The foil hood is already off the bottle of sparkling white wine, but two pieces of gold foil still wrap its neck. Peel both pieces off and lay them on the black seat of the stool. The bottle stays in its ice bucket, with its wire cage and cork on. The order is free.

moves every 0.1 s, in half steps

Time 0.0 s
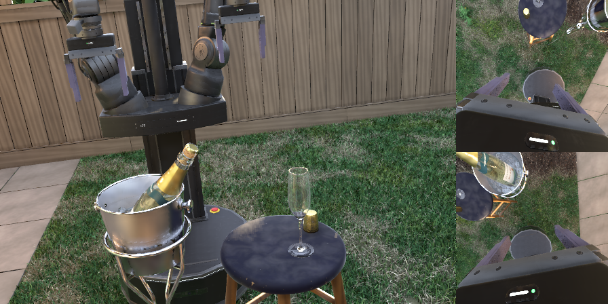C521 R417554520500600500401500486110e379479595 L510545566500600500401500486110e498472650

R499498502500500500460 L499498502
R509504488497494497460
R523514468490484492460
R533520452485476490462
R537524446483472489500
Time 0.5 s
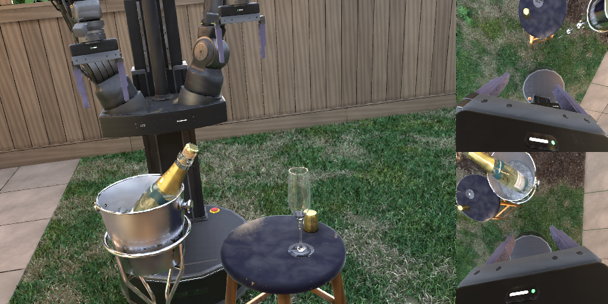C521 R422558512506600493404504472084e380481593 L510545566500600500401500486110e498472650

R540524442481470487500
R543524441480470486500
R543524441480470486500
R541524441480470486500
R543522441480470484500
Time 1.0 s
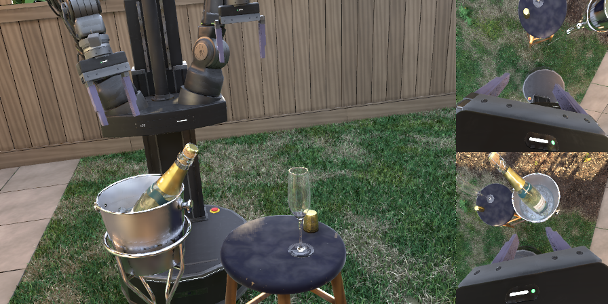C521 R434565495522595480417508445069e382486585 L510545566500600500401500486110e498472650

R543522441482470485500
R543522441480470486500
R543524441480472486500
R542522443480472486500
R542522443480470486500
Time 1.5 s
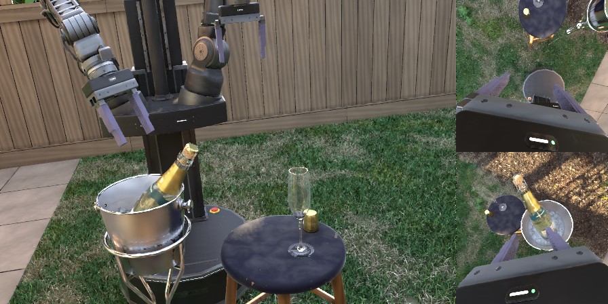C521 R446572479540588473436505423069e383495574 L510545566500600500401500486110e498472650

R542522443480470484500
R542522445482470485500
R538520450483472487500
R535516457483476487500
R528512464485482490500
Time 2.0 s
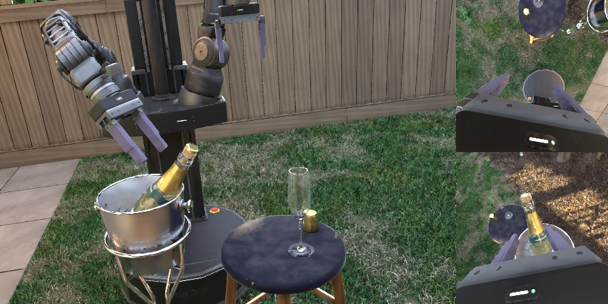C521 R456578465557578473458499409069e384512562 L510545566500600500401500486110e498472650

R521510472490486492500
R513506483493492495500
hold
hold
hold
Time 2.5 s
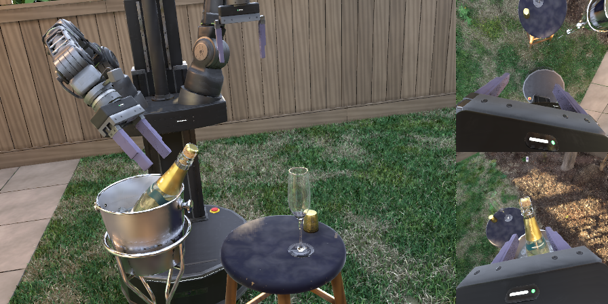C521 R459579462560575473463496407069e386519558 L510545566500600500401500486110e498472650

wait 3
R499496504
hold
R499496502
hold
hold
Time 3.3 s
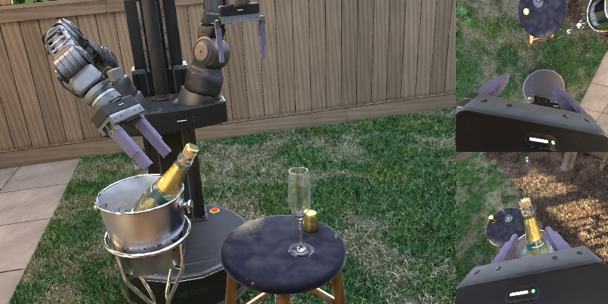C521 R459578462560575473463496407069e386519559 L510545566500600500401500486110e498472650

R511512498
R524524492
R530532488
R530532488498500499496
R527530491
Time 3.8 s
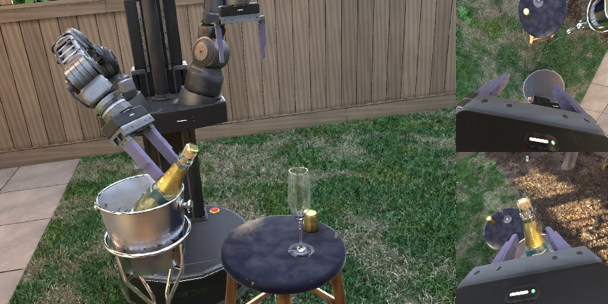C521 R465585459560575473463496407069e392526556 L510545566500600500401500486110e498472650

R521526491
R515520493
R511514498500500500496
R504506500500502500496
R500500500500502500496
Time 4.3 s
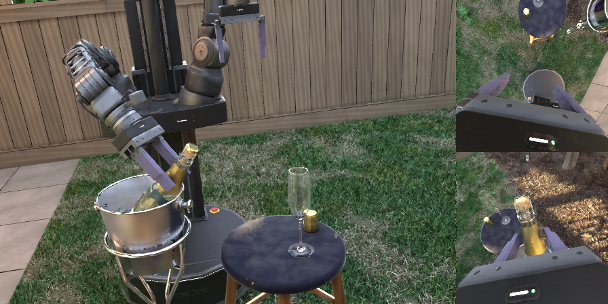C521 R469591457560575473463496407061e398533555 L510545566500600500401500486110e498472650

R499496502498500499497
R499498502500500500496
R497498501500500500500
R499498504500500500496
hold
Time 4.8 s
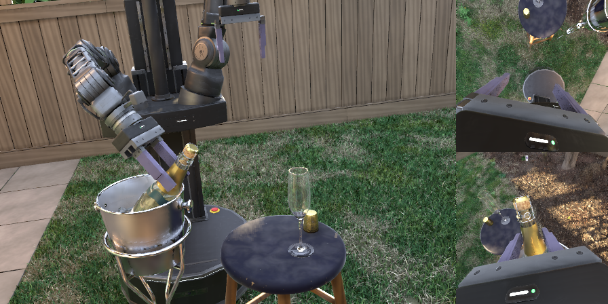C521 R469590457560575473463496407051e398533555 L510545566500600500401500486110e498472650

R499498502500500500496
hold
R499498502500500500496
hold
hold
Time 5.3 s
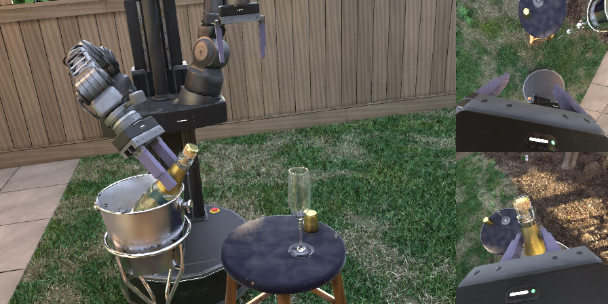C521 R469590457560575473463496407045e398534555 L510545566500600500401500486110e498472650

R499498502498500499496
hold
hold
R499498502500500500509
hold
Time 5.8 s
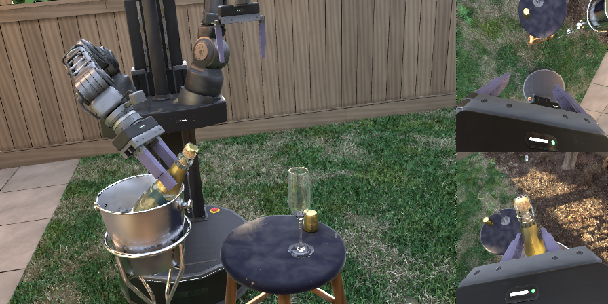C521 R469590457560575473463496407044e398533555 L510545566500600500401500486110e498472650

hold
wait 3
R499494502
R502492501
R504490501
R501492503
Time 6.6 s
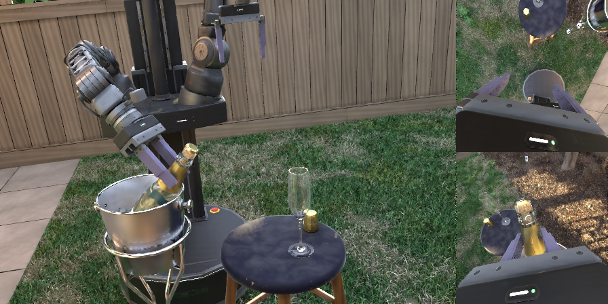C521 R470589457560575472462496407045e399534555 L510545566500600500401500486110e498472650

R502494501
R502496501
R501498503
hold
hold
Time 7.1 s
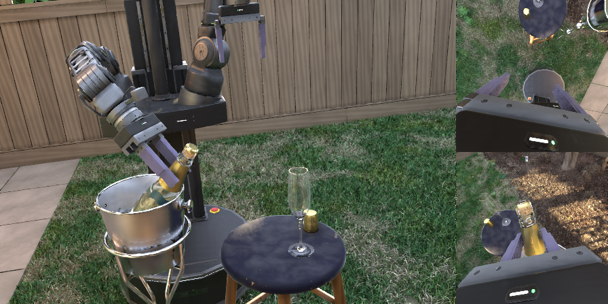C521 R470589457560575473463496407045e400535555 L510545566500600500401500486110e498472650

hold
hold
hold
hold
R499498504
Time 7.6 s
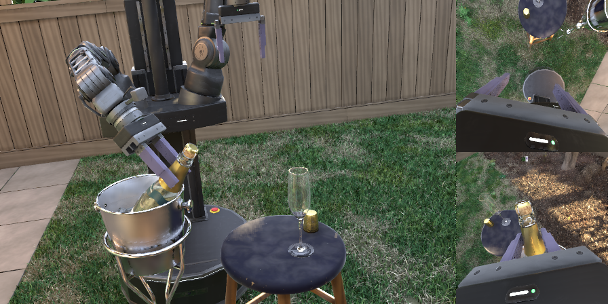C521 R470589457560575473463496407045e400535555 L510545566500600500401500486110e498472650

hold
hold
R499500502498502499500
R500500500
R502500501
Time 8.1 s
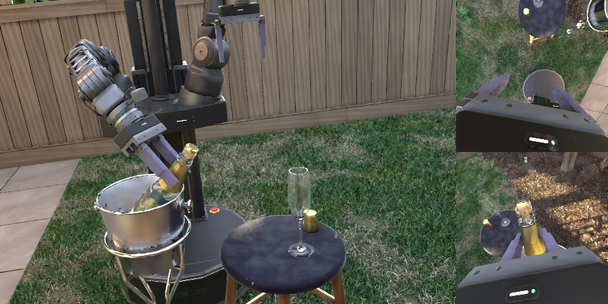C521 R470589457560575472462496408045e399533555 L510545566500600500401500486110e498472650

R506502500497502501500
R507504498497504501500
R507502498497504501500
R510500497497504501500
R512496496496504500500
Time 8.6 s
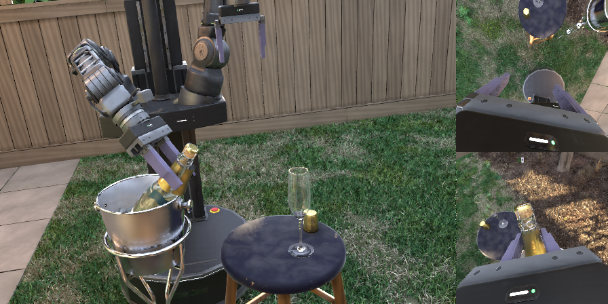C521 R473590455558575468459493409045e401533556 L510545566500600500401500486110e498472650

R515490495496506500500
R518480492493508502500
R521470489491510501500
R526462488491508497500
R530454488489504490500
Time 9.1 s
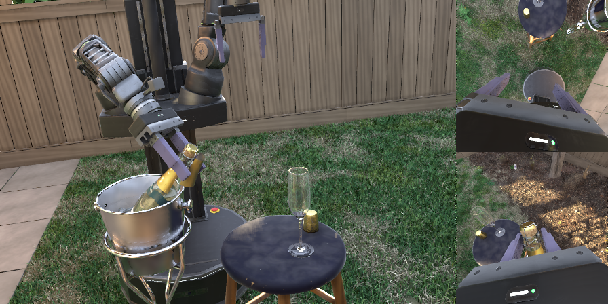C521 R478584453556573460453488413045e405531557 L510545567500600500401500486110e498472650

R534450489488502485500
R531448490488500481500
R528450493489498479500
R521456495490496481500
R518464496491496484500
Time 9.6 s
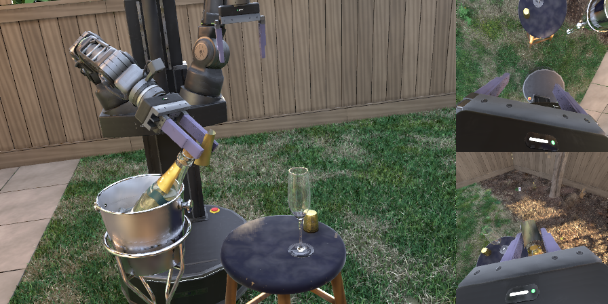C521 R487570450568557453451486414045e403529557 L510545566500600500401500486110e498472650

R509480499
R502492501497500497500
R499496502
hold
hold
